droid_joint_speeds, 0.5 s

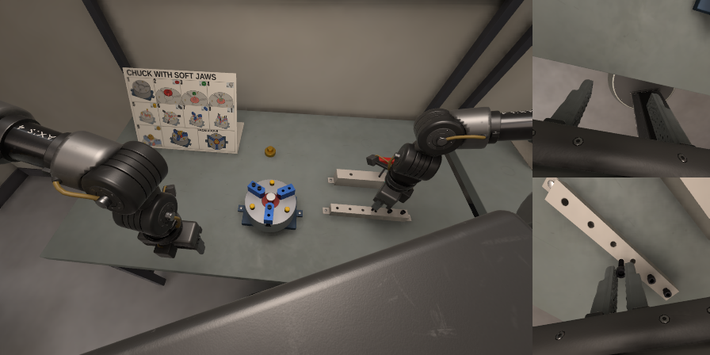R joints 90 74 -121 127 -64 -18 -75, 316 -444 911, 1 0 -100, 55 -84 0, 11. L joints 97 11 -115 136 -69 -12 9, 331 120 974, 0 0 -100, -38 -92 0, 69. Torso joints 829. Base. Head -17 56. Camera 116 -23 1514, 54 -17 -82, -30 -95 0

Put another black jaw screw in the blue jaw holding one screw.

[0.14, -0.79, 0.07, 0.38, -0.18, 0.05, 1.89, 1.00, 0.01, -0.01, 0.01, 0.02, 0.00, 0.01, 0.03, 0.37, -0.005, 0.000, 0.000, 0.000, 0.00, 0.00]
